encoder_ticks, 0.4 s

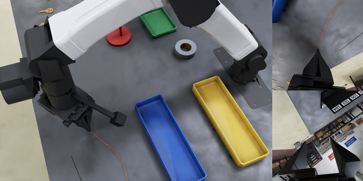R joints -44 -24 134 46 38 -27, 293 -357 975, 73 39 -56, -13 89 44, 75. L joints 3 40 74 66 89 -54, 472 314 864, 0 -2 -100, 83 55 -1, 0. Camera 465 656 1505, -17 -52 -84, -94 35 -2
1548,1771,3573,2570,2483,1736,75,2077,2505,2894,2795,3059,1436,0

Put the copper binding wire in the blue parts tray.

1548,1771,3573,2570,2483,1736,75,2102,2336,2996,2835,3109,1342,0
